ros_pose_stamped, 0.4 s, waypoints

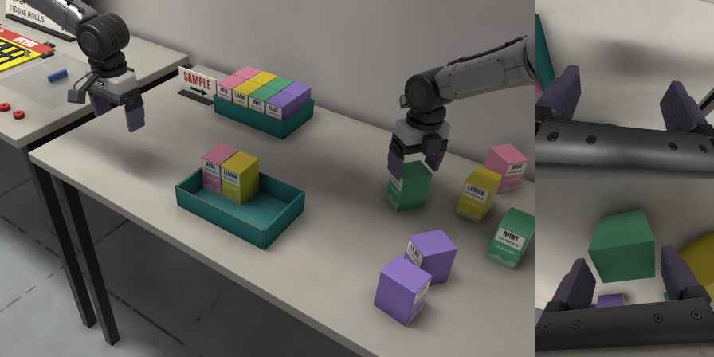R 244 -305 100, -1 0 -100, 80 -60 -1, 77. L -54 239 162, 0 0 -100, -2 100 0, 94. Base. Camera -612 -553 715, 64 46 -62, 59 -81 1
right_pose: {position: {x: 0.2436, y: -0.3046, z: 0.0996}, orientation: {x: -0.894, y: -0.449, z: 0.002, w: 0.002}}
right_gripper: {position: 0.0771}
left_pose: {position: {x: -0.0536, y: 0.2385, z: 0.1622}, orientation: {x: 0.008, y: -1.000, z: -0.002, w: 0.000}}
left_gripper: {position: 0.0935}
base: {forward: 0.0000, left: 0.0000, turn_left: 0.000}

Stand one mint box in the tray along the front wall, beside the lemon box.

right_pose: {position: {x: 0.2442, y: -0.3046, z: 0.0896}, orientation: {x: -0.893, y: -0.449, z: 0.001, w: 0.002}}
right_gripper: {position: 0.0710}
left_pose: {position: {x: -0.0534, y: 0.2382, z: 0.1622}, orientation: {x: 0.008, y: -1.000, z: -0.002, w: 0.000}}
base: {forward: -0.0001, left: 0.0001, turn_left: 0.000}
